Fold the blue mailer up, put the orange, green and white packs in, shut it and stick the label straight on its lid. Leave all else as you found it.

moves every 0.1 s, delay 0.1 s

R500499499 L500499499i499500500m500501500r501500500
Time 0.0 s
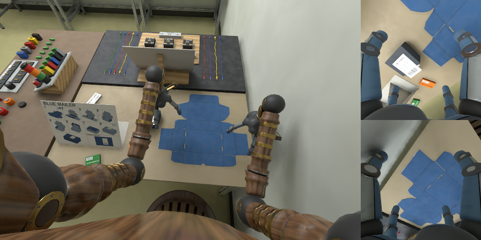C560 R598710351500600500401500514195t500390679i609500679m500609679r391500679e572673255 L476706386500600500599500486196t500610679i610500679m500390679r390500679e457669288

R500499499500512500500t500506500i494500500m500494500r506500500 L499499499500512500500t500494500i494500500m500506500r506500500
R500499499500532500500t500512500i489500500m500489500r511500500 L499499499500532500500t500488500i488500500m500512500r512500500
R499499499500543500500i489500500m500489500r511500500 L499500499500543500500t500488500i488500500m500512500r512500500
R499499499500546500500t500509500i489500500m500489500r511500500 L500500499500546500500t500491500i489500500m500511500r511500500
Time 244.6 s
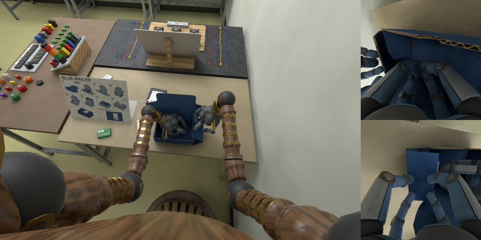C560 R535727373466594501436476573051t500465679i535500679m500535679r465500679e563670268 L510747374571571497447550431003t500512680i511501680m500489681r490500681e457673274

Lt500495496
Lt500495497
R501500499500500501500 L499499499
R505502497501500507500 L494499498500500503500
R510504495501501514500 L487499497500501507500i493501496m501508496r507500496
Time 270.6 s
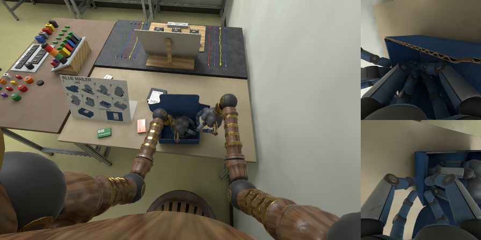C560 R538732374464593500434474571033t500473679i527499678m500526677r473500679e564670271 L527749373572569500450551430000t500508678i510500680m501490680r491499680e459673275

Ri498503503 Lt500472479i456499462m500544463r543502463
Lt500468475i452499456m500548457r547502457
Rm500504504
Ri498503503 Lt500469476i452499456
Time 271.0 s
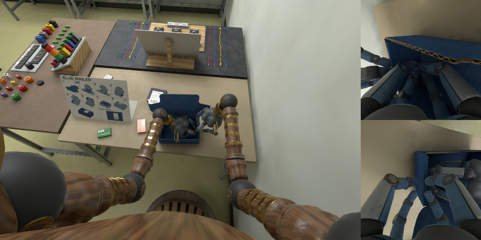C560 R538732374463593500435474571033t500473679i528499678m500526678r473500679e564670271 L527749373572569500450551430000t500508678i510500680m501491680r491499680e459673275

Ri498503503 L502500499
Rm500504504 L499498499t500468476i451499456m499548457r548501457
R497521496 L493497500
R498517497 L484497501500500502500
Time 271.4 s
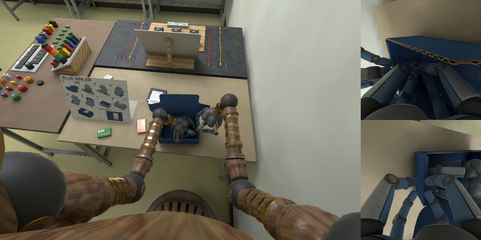C560 R538732374463593500435474571034t500473679i528501679m501527679r473500679e564670271 L525748373572569499450551430000t500508678i510500680m501491680r492499680e458673275

R498511497i497502502 L477497501500500504500i451500456
R498506497 L475498501500500505500t500471478i454499460m499546461r544501461
R498500498t500498500i500501501m499505502r498500500 L476500501500500505500t500477483i461499469m500539469r537501470
R500491499t500492500i507501500m499512501r492500500 L483503500500500505500t500483487i469498477m500531477r530500478
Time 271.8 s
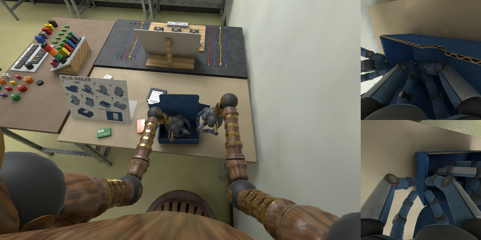C560 R538731373465594500434475571036t500473679i526502681m501529681r473500679e564670269 L515748372567574499447547430000t500508678i510500680m502490680r491498680e456673271

R502483499t500487500i516500499m499518500r487500500 L490506499500500504500t500489492i477498485m500523485r521500486
R502486498t500483500i519498498m500516498r483500500 L495505498t500495496i486498491m499513491r512500492
Rt500487500i516498498r486500500 Lt500486491i472499481m499528481r525501482
R500500499i509498499m500505498 Lt500475482i457499465m498543465r540502467
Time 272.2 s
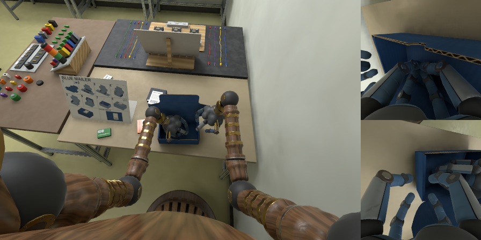C560 R538727372466594500434476571070t500456679i543501679m500546680r457500679e564670268 L512749372565576499446546430000t500508677i511499680m502489680r491497679e455673271

Lt500470477i451500456m499549456r546502458
Rm500500499r498500500 Lm498549457
Lt500471478r546503459
R507496499503503501500
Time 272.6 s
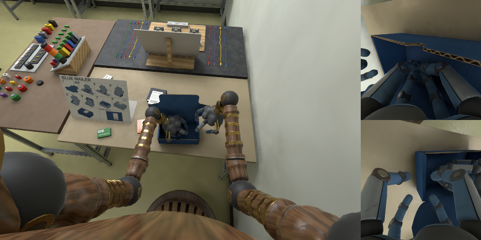C560 R539727372466594500434476571074t500453679i547500679m500547679r453500679e564670268 L512749372565576499446546430000t500507676i510500680m502489680r492497679e455673271

R519490499508508503500 Lt500471478i451500457m498549457
R527487499511511504500 Lt500470478m498550457r547503459
R529486500512512504500
R528484505511512504500
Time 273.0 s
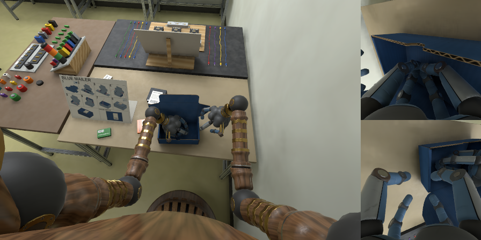C560 R550721374463590521449461576074t500453679i547500679m500547679r453500679e567673258 L512749372565576499446546430000t500506677i510499680m502489680r492497679e455673271

R526479511511512505500 Li450501456
R522474520510510504500 Lr547503458
R517471527508507502500
R510476524505503501500
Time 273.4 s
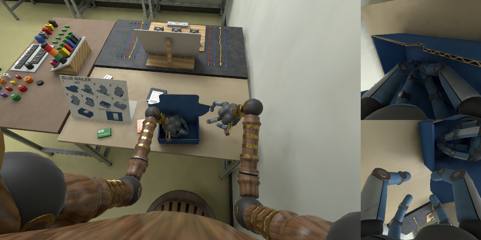C560 R558710383462585537460449576074t500453679i547500679m500547679r453500679e569673257 L512749372565576499446546430000t500506677i510499681m502489681r492497679e455673272

R504488511
hold
hold
hold
